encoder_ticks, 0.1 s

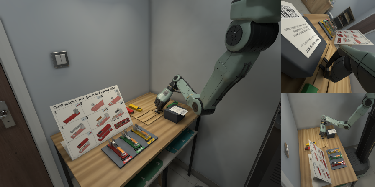R joints 34 19 84 45 -105 -116, 567 -160 815, 34 2 -94, 5 100 4, 5, tips 20 39 149, 21 74 150, 8 52 90, -13 49 79. Torso joints 647. Base. Camera -30 630 1383, 66 -63 -41, -70 -71 -2
2440,2266,3009,2558,849,730,5,20,39,149,21,74,150,8,52,90,-13,49,79,647,0,0,2048

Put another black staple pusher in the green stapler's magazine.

2440,2266,3009,2558,849,730,0,20,44,149,22,69,150,8,53,90,-13,49,80,647,0,0,2048
